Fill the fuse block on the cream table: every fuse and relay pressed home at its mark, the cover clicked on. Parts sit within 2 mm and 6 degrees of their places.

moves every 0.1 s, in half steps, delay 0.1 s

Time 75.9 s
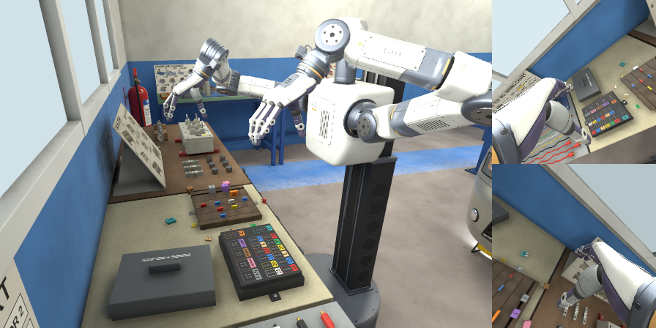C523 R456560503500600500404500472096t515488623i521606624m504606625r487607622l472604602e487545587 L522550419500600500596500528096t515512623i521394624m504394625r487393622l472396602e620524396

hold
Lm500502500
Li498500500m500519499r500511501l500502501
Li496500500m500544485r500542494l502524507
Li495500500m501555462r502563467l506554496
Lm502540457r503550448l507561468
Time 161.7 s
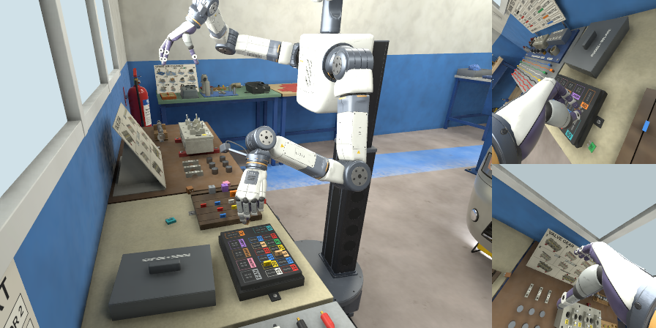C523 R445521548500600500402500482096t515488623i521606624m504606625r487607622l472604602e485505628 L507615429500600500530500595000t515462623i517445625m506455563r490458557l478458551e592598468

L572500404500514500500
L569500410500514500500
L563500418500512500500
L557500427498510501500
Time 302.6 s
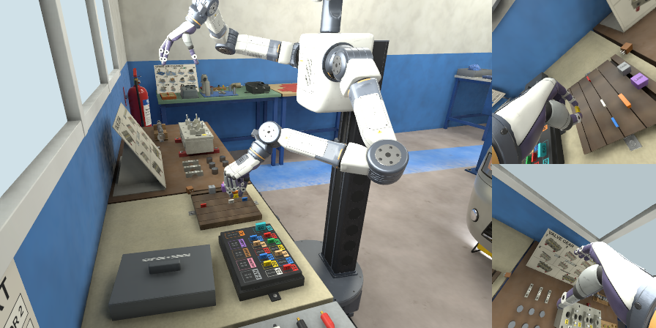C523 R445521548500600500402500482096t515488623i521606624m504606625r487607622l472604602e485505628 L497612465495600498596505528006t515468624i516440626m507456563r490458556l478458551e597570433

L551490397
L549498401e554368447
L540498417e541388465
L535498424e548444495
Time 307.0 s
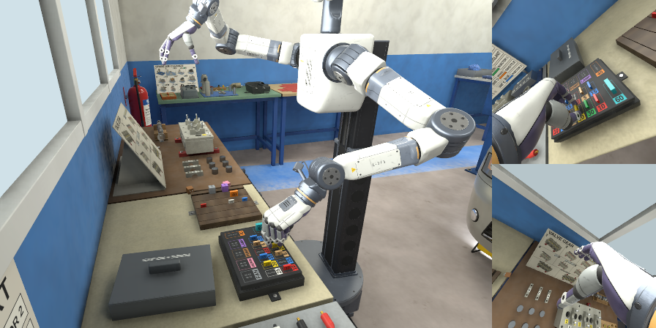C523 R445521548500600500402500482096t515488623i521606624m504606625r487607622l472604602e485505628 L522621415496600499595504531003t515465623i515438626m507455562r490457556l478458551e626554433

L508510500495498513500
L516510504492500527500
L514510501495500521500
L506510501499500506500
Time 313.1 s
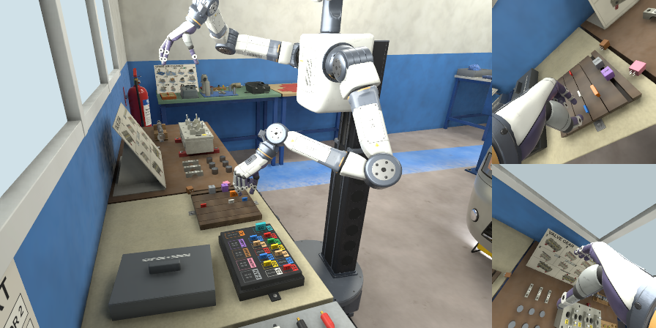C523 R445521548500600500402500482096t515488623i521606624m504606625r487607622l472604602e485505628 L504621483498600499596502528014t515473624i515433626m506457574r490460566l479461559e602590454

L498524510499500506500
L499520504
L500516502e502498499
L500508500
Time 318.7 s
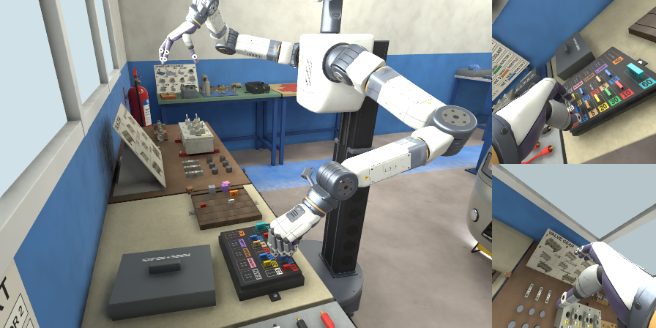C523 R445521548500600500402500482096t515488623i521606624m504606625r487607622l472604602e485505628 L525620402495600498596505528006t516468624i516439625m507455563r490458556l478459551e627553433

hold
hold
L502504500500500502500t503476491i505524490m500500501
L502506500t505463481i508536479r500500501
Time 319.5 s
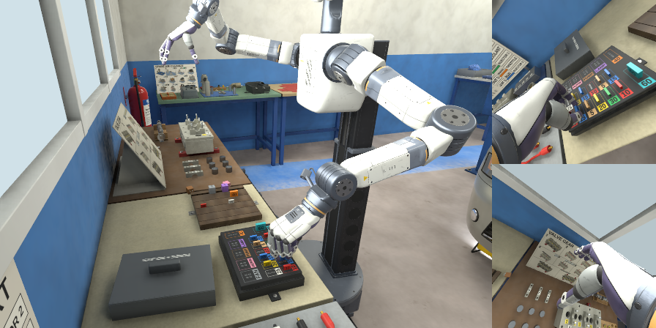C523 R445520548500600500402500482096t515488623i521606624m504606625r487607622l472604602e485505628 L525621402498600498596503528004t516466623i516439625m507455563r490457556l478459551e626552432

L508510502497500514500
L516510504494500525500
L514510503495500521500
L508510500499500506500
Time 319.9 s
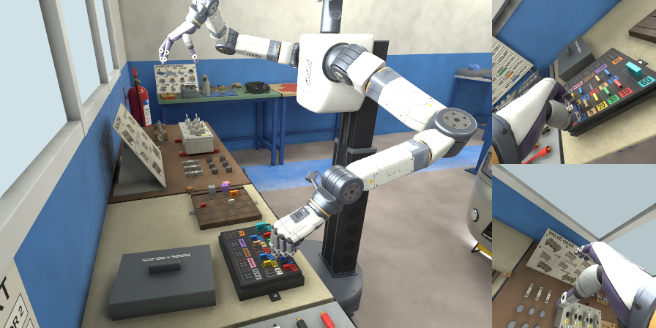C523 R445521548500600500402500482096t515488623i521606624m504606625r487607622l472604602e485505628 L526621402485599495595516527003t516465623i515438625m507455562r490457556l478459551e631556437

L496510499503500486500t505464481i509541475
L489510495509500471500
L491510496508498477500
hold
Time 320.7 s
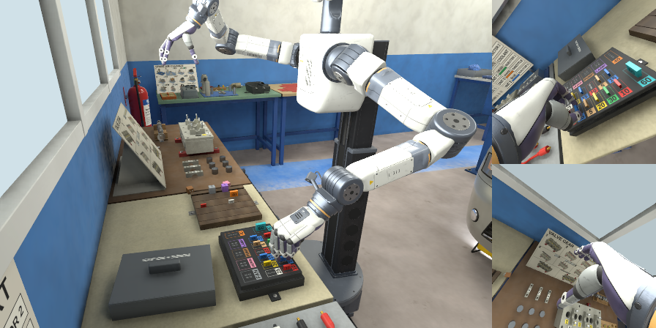C523 R445521548500600500402500482096t515488623i521606624m504606625r487607622l472604602e485505628 L526621402485599495595516528004t516465623i516438625m507455562r490457556l478459551e631557438

L497512497505500487500
L489512495508500473500
L493510496508500477500
L499510498502500492500
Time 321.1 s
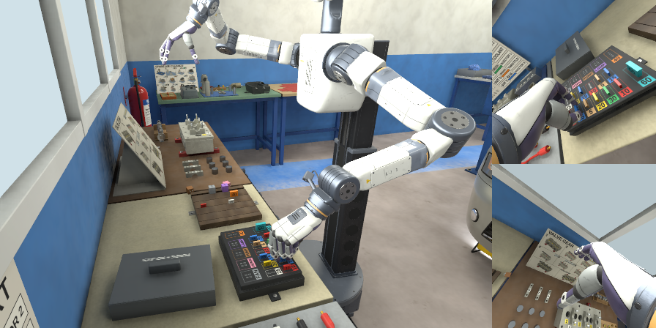C523 R445520548500600500402500482096t515488623i521606624m504606625r487607622l472604602e485505628 L526622402496600498596504528004t516466623i516439625m507455562r490457556l478459551e626554433

L508510502497500512500
L514510503492500525500
L514512503493500521500
L508512502499500506500
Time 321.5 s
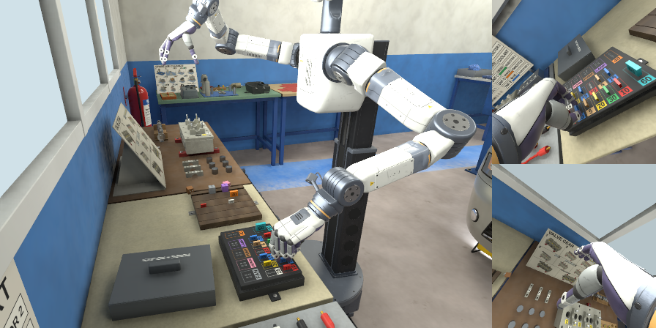C523 R445520549500600500402500482096t515488623i521606624m504606625r487607622l472604602e485505628 L527622402485599495595516528003t516464622i515437625m507455562r490457556l478459551e631557438

L496512499505500487500t505466482i510543474
L489512495508500475500
L491512496505500479500
L497512497502500492500
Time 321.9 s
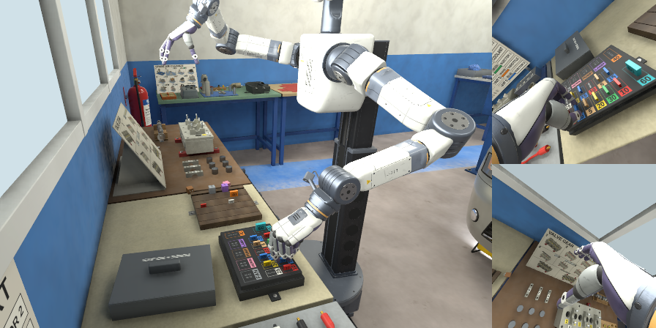C523 R445520549500600500402500482096t515488623i521606624m504606625r487607622l472604602e485505628 L526622402496600498596504528003t516465623i515438624m507455562r490457556l478459551e626554433

L504510499499500506500i509542476
L508510500497500514500
L504506499
L498502500500498500500
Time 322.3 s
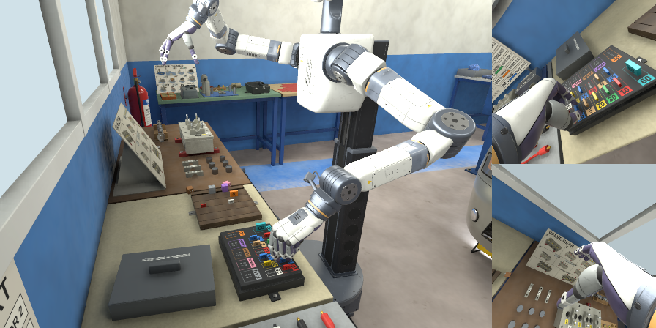C523 R445520548500600500402500482096t515488623i521606624m504606625r487607622l472604602e485505628 L526622402491600497596510528003t516464623i515437625m507455562r490457556l478459551e629556436

Li510544474
hold
hold
Lt503473488i507534484
Lt501490497i502513496
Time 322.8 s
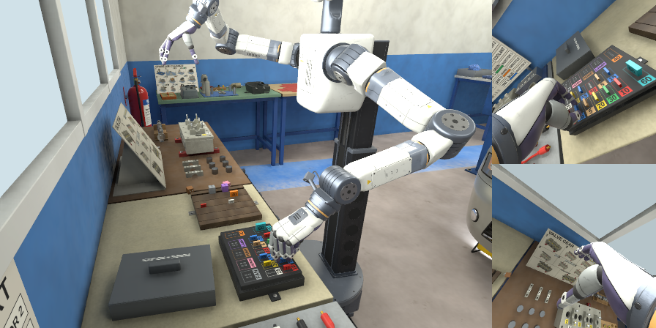C523 R445520548500600500402500482096t515488623i521606624m504606625r487607622l472604602e485505628 L526622402492600497595509528004t515465623i515438625m507455562r490457556l478459551e628556435

Lt500501500i500499500
Lt500502500i500496500
hold
hold
L500500500t500501500i500501500
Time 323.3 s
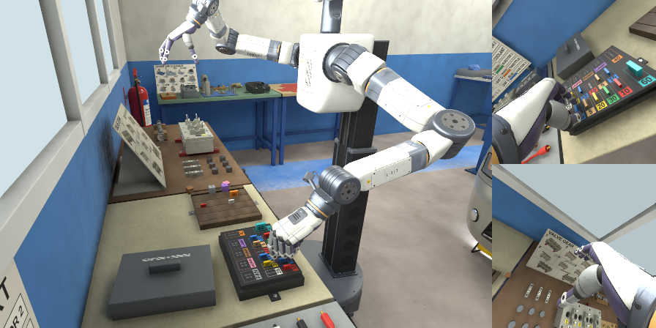C523 R445520548500600500402500482096t515488623i521606624m504606625r487607622l472604602e485505628 L526622402492600497595509528007t515467623i515434625m507455562r490457556l478459551e628556435

L500484500i500502500
L499464504t501502500i500501500
L488454524t500501500
L478458548500500498500t500504500i500499500m500501505r500502504l500502502
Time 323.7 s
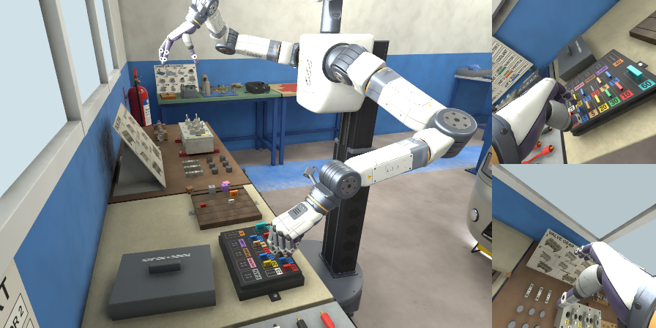C523 R445521548500600500402500482096t515488623i521606624m504606625r487607622l472604602e485505628 L525616404492600497595509528009t516469623i515435625m507455562r490457556l478459551e630555435

L466474574501500496500t500504501m500502507r500501504l500502505e489506495
L458490591501500496500i500499500m500501508r500501503l501502505
L452498604501502496500t500502501r500502504l501500502
L449500609i500499500m500499504r500502504l500500502
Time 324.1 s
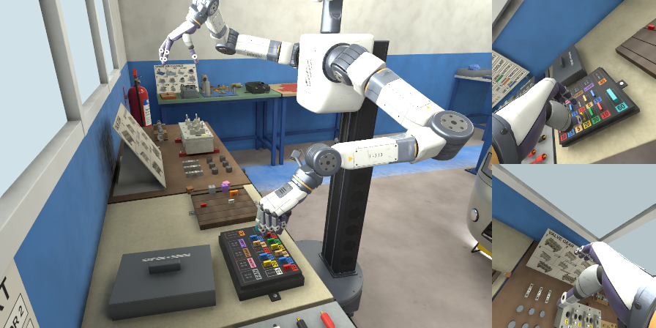C523 R445521548500600500402500482096t515488623i521606624m504606625r487607622l472604602e485505628 L517613422494600497596506528013t515473624i515434625m507457571r490459561l479461556e626558435

L448500613503500497500l500500502
L448500613503500497500m499500502r500500502
L449500609m499500502r500500502l500500502
L451500608500502498500
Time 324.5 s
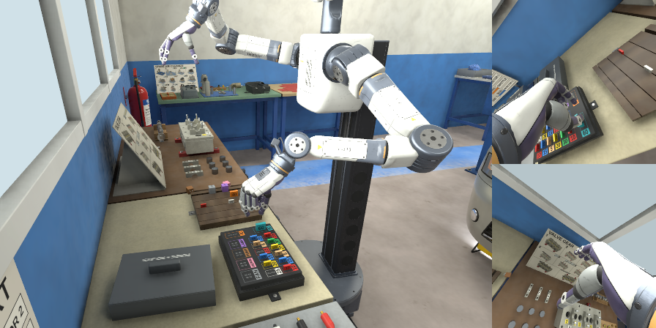C523 R445521548500600500402500482096t515488623i521606624m504606625r487607622l472604602e485505628 L507613445496600498596504528014t515473624i515433625m506457573r490460565l478461558e614568435

L452500604503502497500m500500501
L456500598
L461506585l501500501
L465512576500500498500
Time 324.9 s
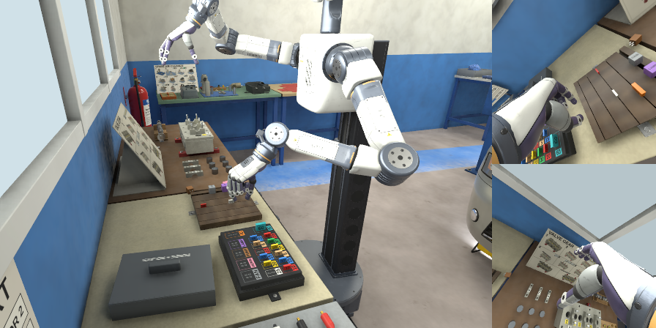C523 R445521548500600500402500482096t515488623i521606624m504606625r487607622l472604602e485505628 L498613465498600499596502528014t515473624i516433625m506457574r490460566l478461559e599581442

L472522563501500496500
L477526552
L482526539
L487524528
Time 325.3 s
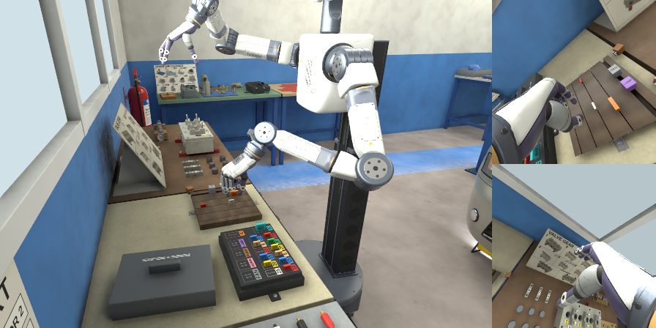C523 R445521548500600500402500482096t515488623i521606624m504606625r487607622l472604602e485505628 L493618476500600499596501528014t515473624i516433625m506457574r490460566l479461560e591588450

L494516515
L498508508
L500502502
hold
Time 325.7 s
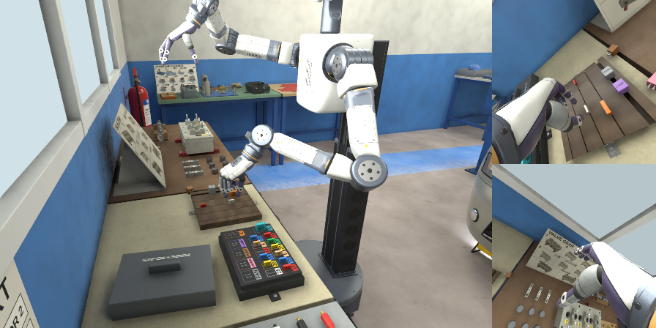C523 R445521548500600500402500482096t515488623i521606624m504606625r487607622l472604602e485505628 L492620479499600500596501528014t515473624i516433625m506457574r490460566l479461560e590590452

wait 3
L498510510500500502500
L494520517499500506500
L496526518499500506500
L498524510499498506500
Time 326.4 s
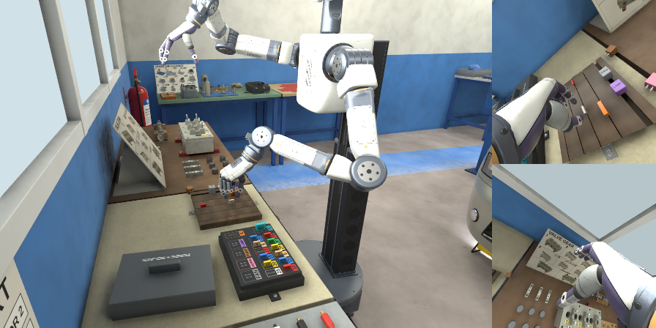C523 R445521548500600500402500482096t515488623i521606624m504606625r487607622l472604602e485505628 L492623481497600499596503528014t515473624i516433625m506457574r490460566l479461560e591591454

L499522504
L500516502
hold
hold
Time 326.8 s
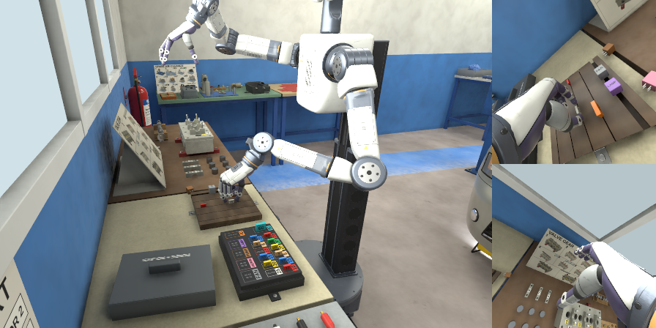C523 R445521548500600500402500482096t515488623i521606624m504606625r487607622l472604602e485505628 L491626482495600499596505529014t515473624i516433625m506457574r490460566l479461560e593592455

hold
Lt500495500i500504500
hold
Lt500495500
Lt500496500i500504500
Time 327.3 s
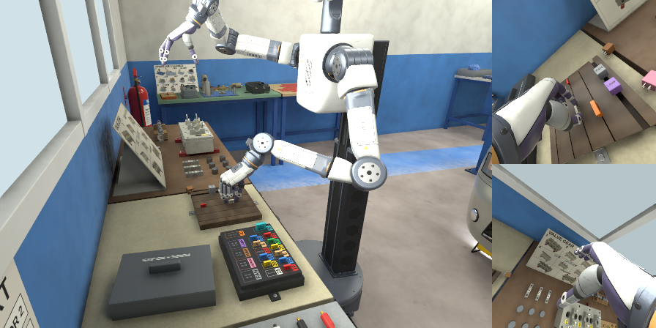C523 R445521548500600500402500482096t515488623i521606624m504606625r487607622l472604602e485505628 L491626482495600499596505529008t515469624i516436625m506457574r490460566l479461560e593592455

Lt500496500i500504500
Lt500498499i500502499
Lt500492497i501508497m500500498r500499498l500500498
Lt501486495i502513495m500500497r500500497l500500497
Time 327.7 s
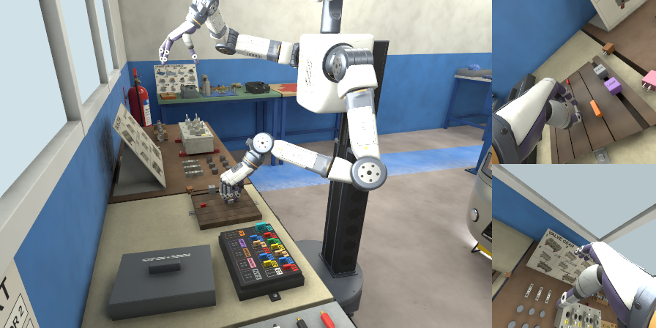C523 R445521548500600500402500482096t515488623i521606624m504606625r487607622l472604602e485505628 L491626482495600499596505529006t515468624i516437625m506457574r490460565l479461559e593592455

Lt501485495i502514496m500500497
Lm500500497r500500497l501500497
Lm500500497r500500497
Lm500500497r500500497l501499498
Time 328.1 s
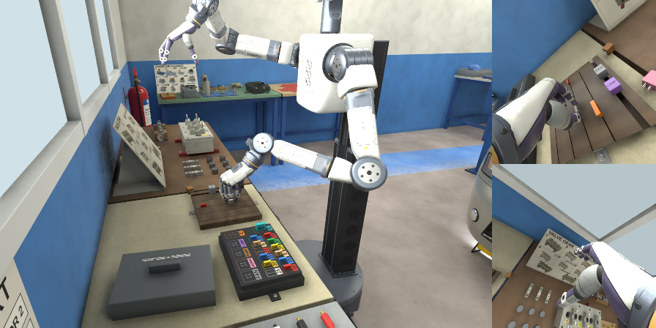C523 R445521548500600500402500482096t515488623i521606624m504606625r487607622l472604602e485505628 L491626482495600499596505529005t515467624i516438625m506456570r491460561l479461556e593592455

Lm500500497r500500497l500500498
L500498500
L500486500m500500497r500499497l500500498
L500470498
L502452492m500500497l500499498
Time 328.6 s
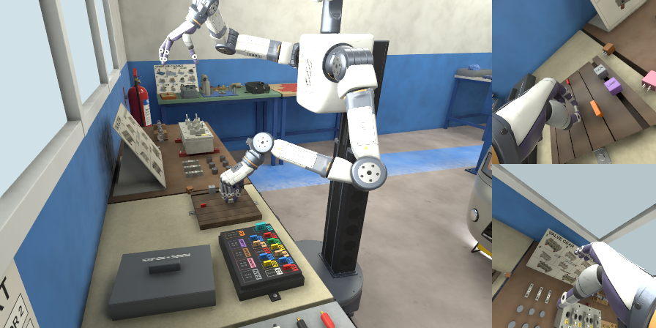C523 R445521548500600500402500482096t515488623i521606624m504606625r487607622l472604602e485505628 L491625482495600499596505529005t515467624i516438625m506456566r491460558l479461553e592592455

L504442482r499499499
L513450456
L522464425m500499499r499498499l500499499
L532480401
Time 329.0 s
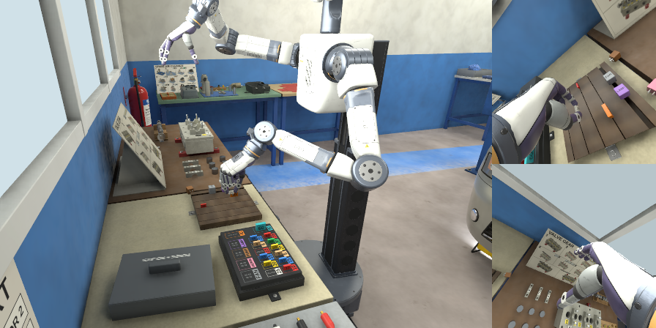C523 R445521548500600500402500482096t515488623i521606624m504606625r487607622l472604602e485505628 L493614475495600498596505529005t515467624i516438625m506456564r490459557l479460551e594587448

L535492387
L537500381
L537500379
L537500379
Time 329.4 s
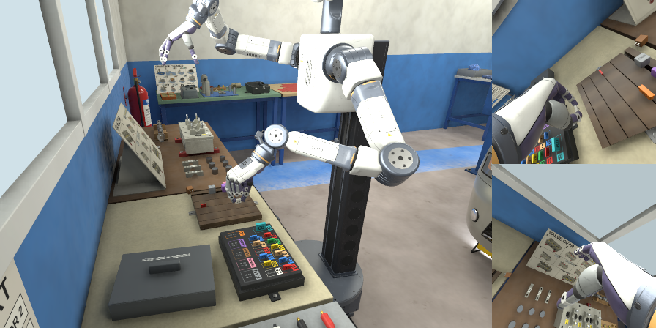C523 R445521548500600500402500482096t515488623i521606624m504606625r487607622l472604602e485505628 L500613452495600499596505528005t515467624i516438625m506455563r490457556l478459551e608572436

L537500381500500500500
L537500379
L534500383
L533500389
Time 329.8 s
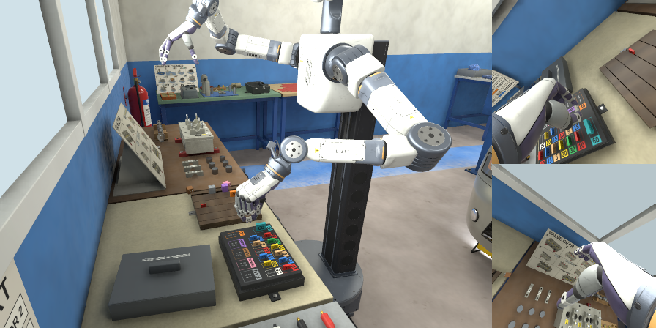C523 R445521548500600500402500482096t515488623i521606624m504606625r487607622l472604602e485505628 L508613427495600499596505528005t515466624i516438625m506455563r490457556l478459551e617558430

L531500396
L529500406
L527500414
L524504428
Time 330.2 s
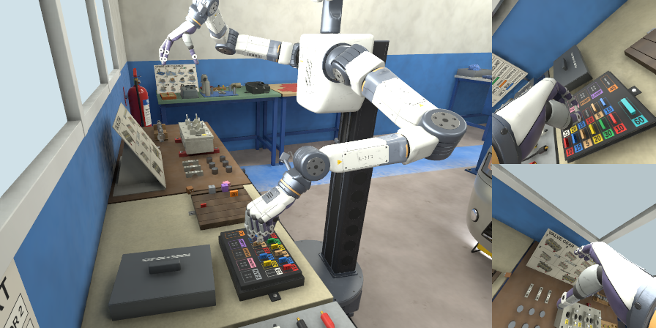C523 R445521548500600500402500482096t515488623i521606624m504606625r487607622l472604602e485505628 L514613406495600499596505528005t515466624i516438625m506455563r490457556l478459551e619552428

L519508437e498484493
L516516452e497490495
L510522465e493496496
L507524481
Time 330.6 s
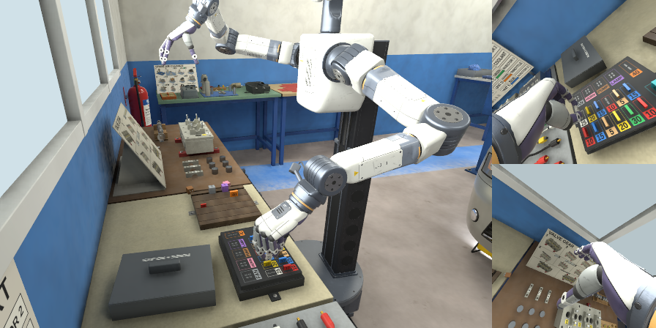C523 R445521548500600500402500482096t515488623i521606624m504606625r487607622l472604602e485505628 L517615394495600499596505528005t515466624i516438625m506455563r490457556l478459551e618550427

L502520492
L500512500
L500506502
Lt502487496i502514495l500499500
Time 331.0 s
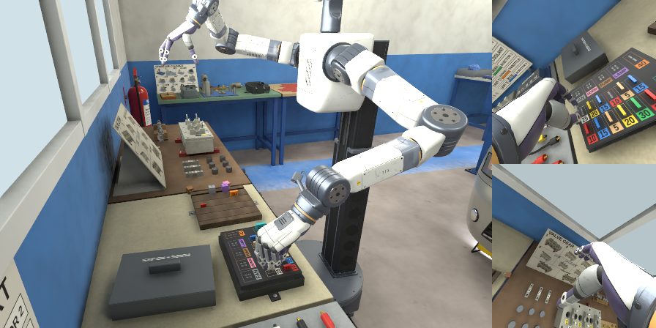C523 R445521548500600500402500482096t515488623i521606624m504606625r487607622l472604602e485505628 L518618393495600499596505528005t515466624i516438625m506455563r490457556l478459551e617551427

hold
hold
hold
hold
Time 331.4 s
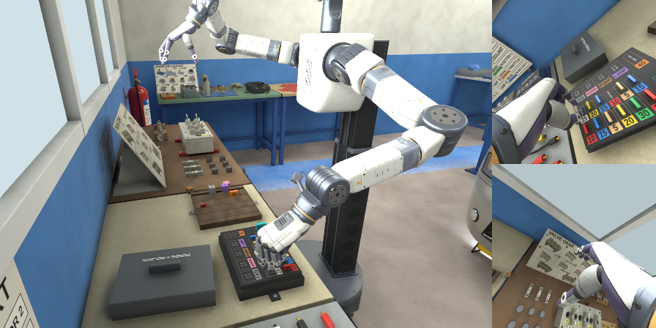C523 R445521548500600500402500482096t515488623i521606624m504606625r487607622l472604602e485505628 L518619393495600499596505528005t516467624i515438625m506455563r490457556l478458551e617551427

L502504500502498500500
L502508500504496501500
L502510500502496500500
L500508500
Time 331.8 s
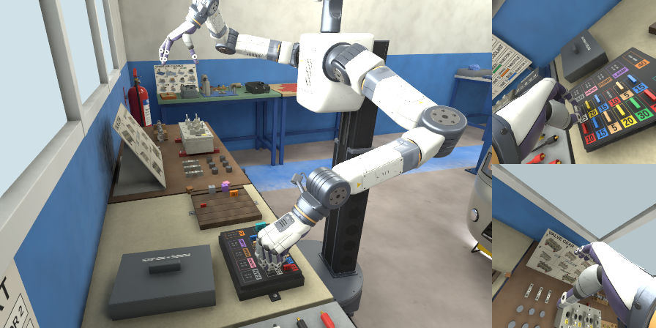C523 R445521548500600500402500482096t515488623i521606624m504606625r487607622l472604602e485505628 L518620393495600500595505530005t516467624i515438625m506455563r490457556l478458551e618552428

hold
hold
hold
L502506500t502482494i503517494
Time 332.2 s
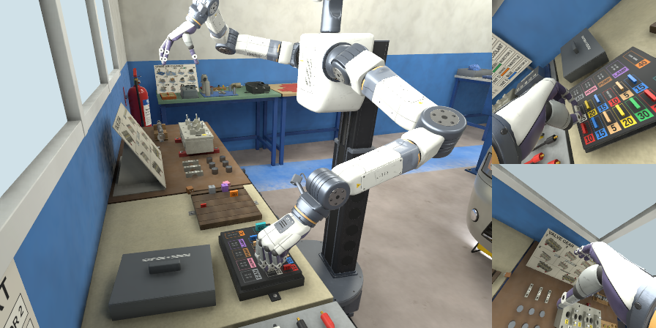C523 R445521548500600500402500482096t515488623i521606624m504606625r487607622l472604602e485505628 L518620393495600500595505530005t516467624i515438625m506455563r490457556l478458551e617552428

L504506501500500502500t504469486i506529486m500500501r500500501l501501501
L500508500502500499500t506461479i508537479
L498508500504500493500i508537478m500499500
L499508498502500492500t505461479i508538478m500500499r500499499
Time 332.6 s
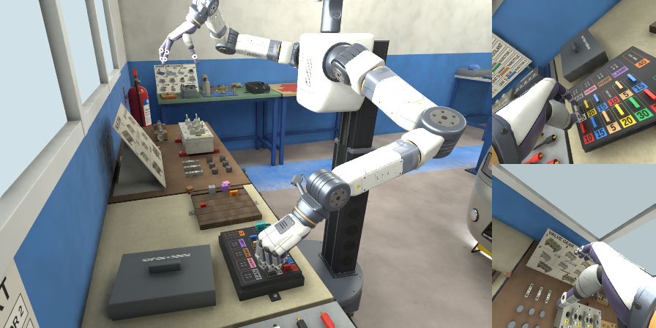C523 R445520548500600500402500482096t515488623i521606624m504606625r487607622l472604602e485505628 L518621393496600501595503530004t516465623i515438625m506455564r490457557l478459552e617551427

L500508498500500498500l500499499
L508510502497500514500
L516510504492500525500
L516510504493498521500
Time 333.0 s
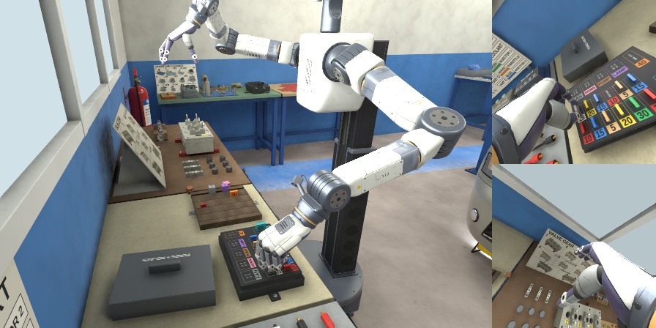C523 R445521548500600500402500482096t515488623i521606624m504606625r487607622l472604602e485505628 L518621393489599498595511530003t515465623i516438625m506455563r490457556l478458551e620554430

L508510500499498506500
L496510499506500485500i508540477
L489510495509502471500
L491510494508500477500
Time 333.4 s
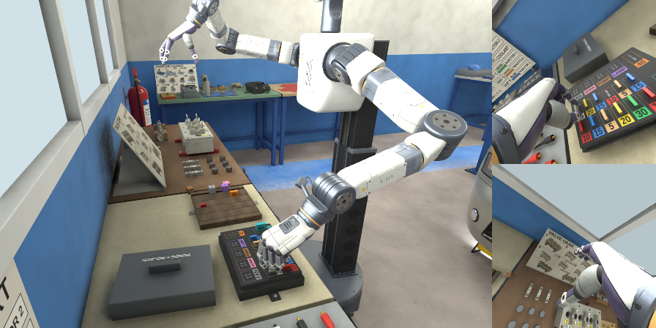C523 R445520549500600500402500482096t515488623i521606624m504606625r487607622l472604602e485505628 L518621394494600500595506530003t515464623i516437625m506455563r490457556l478458551e618553429

L497510495502500492500
L508512502497500514500
L514512503492500527500
L514512501493500521500
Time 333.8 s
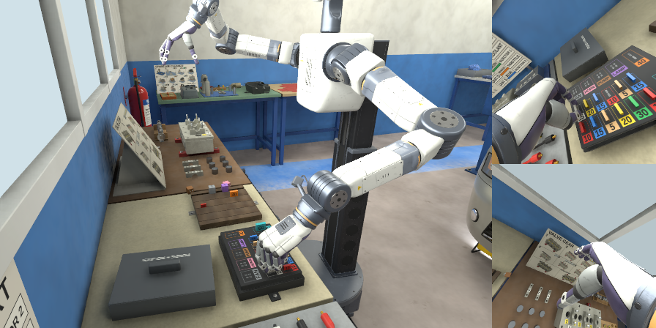C523 R445521548500600500402500482096t515488623i521606624m504606625r487607622l472604602e485505628 L519621394488599498595512530003t515464623i516437625m506455563r490457556l478458551e620555431

L506512499499500506500
L496512499505500487500t506464480
L490512498508500473500e457466463
L491512494508500477500
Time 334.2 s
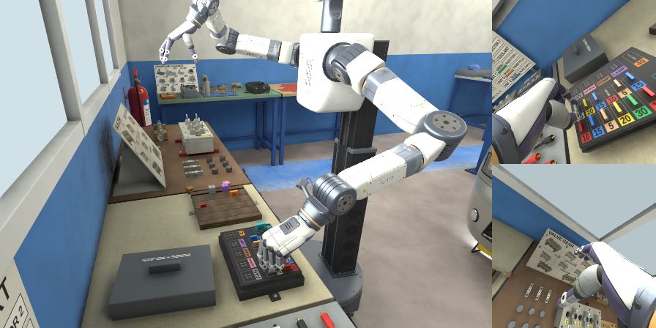C523 R445520549500600500402500482096t515488623i521606624m504606625r487607622l472604602e485505628 L518622394493600500595507530003t515464623i516437625m506455563r490457556l478458551e618553429

L497512495502500490500
L508512502497500512500
L514514503494500525500
L514512501495498521500
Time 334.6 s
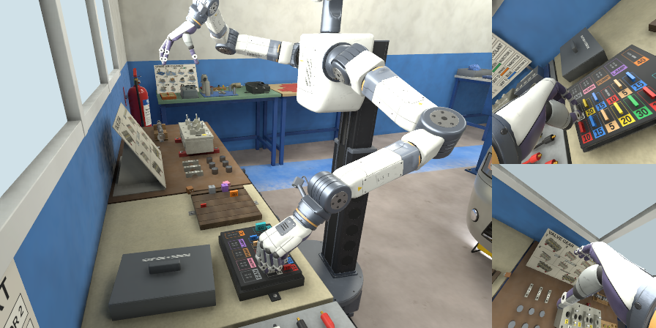C523 R445521548500600500402500482096t515488623i521606624m504606625r487607622l472604602e485505628 L519622393488599498595512530003t516464623i516437625m506455563r490457556l478458551e620555430

L508512500499498506500
L496514499503500486500t505465482i509542476
L491512496506500475500
L493512496507500479500
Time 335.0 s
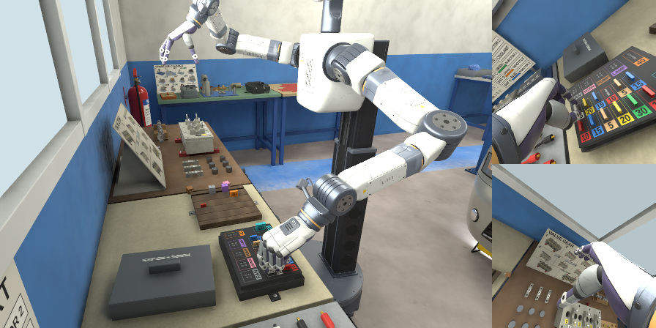C523 R445520549500600500402500482096t515488623i521606624m504606625r487607622l472604602e485505628 L519622394492600499595508530003t515463623i515437625m506455563r490457556l478458551e618553429

hold
L504512499499500506500
L508512500495500513500
L506508499
